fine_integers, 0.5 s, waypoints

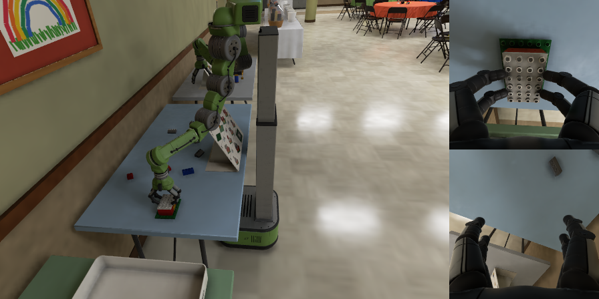R 357 -489 1042, 0 0 -100, 90 43 0, 126, tips 18 -74 147, 18 74 147, -18 74 147, -18 -74 147. L 339 564 810, 1 3 -100, -100 -4 -2, 54, tips 18 35 132, 18 -35 133, -18 -35 134, -18 35 133. Base. Camera -103 1434 1680, 14 -83 -54, -99 -13 -6
35741,-48946,104161,16704,26604,79,12610,1842,-7384,14667,1843,7366,14673,-1842,7367,14672,-1842,-7367,14672,33852,56431,80975,-22421,21531,198,5376,1836,3502,13216,1842,-3475,13286,-1842,-3461,13385,-1842,3480,13306,0,0,0

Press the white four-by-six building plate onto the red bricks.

35901,-48770,104255,16617,26721,-11,12610,1842,-7381,14668,1842,7364,14673,-1842,7365,14673,-1842,-7362,14674,33593,56006,79791,-22681,21775,-228,3788,1836,3044,13405,1842,-2718,13348,-1842,-2714,13299,-1842,2737,13249,10,50,1
